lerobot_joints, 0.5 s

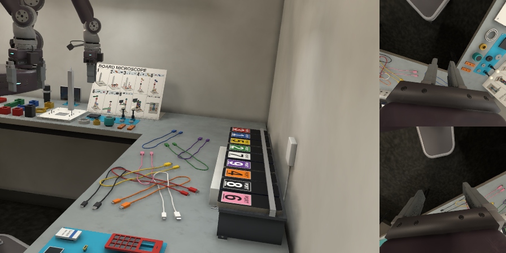R joints -43 7 17 118 0 38 43, 285 24 287, 0 0 -100, 0 100 0, 94. L joints 58 5 11 137 0 27 -24, 190 399 267, 0 0 -100, -56 83 0, 28. Torso joints 752. Base. Camera 1377 -729 523, -50 83 -26, 84 53 8
{"right_j1.pos": -43.3, "right_j2.pos": 7.2, "right_j3.pos": 16.7, "right_j4.pos": 118.5, "right_j5.pos": -0.1, "right_j6.pos": 37.6, "right_j7.pos": 43.4, "right_grip.pos": 100, "left_j1.pos": 58.1, "left_j2.pos": 5.1, "left_j3.pos": 11.0, "left_j4.pos": 136.8, "left_j5.pos": -0.1, "left_j6.pos": 27.0, "left_j7.pos": -23.8, "left_grip.pos": 30, "t1.pos": 751.8, "forward.pos": 0.0, "left.pos": 0.0, "turn_left.pos": 0.0}

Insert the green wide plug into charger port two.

{"right_j1.pos": -43.3, "right_j2.pos": 8.7, "right_j3.pos": 13.8, "right_j4.pos": 120.1, "right_j5.pos": -0.1, "right_j6.pos": 37.5, "right_j7.pos": 43.3, "right_grip.pos": 100, "left_j1.pos": 39.6, "left_j2.pos": 19.7, "left_j3.pos": 24.1, "left_j4.pos": 131.7, "left_j5.pos": 3.3, "left_j6.pos": 4.0, "left_j7.pos": 35.9, "left_grip.pos": 30, "t1.pos": 750.3, "forward.pos": 0.0, "left.pos": 0.0, "turn_left.pos": 0.0}
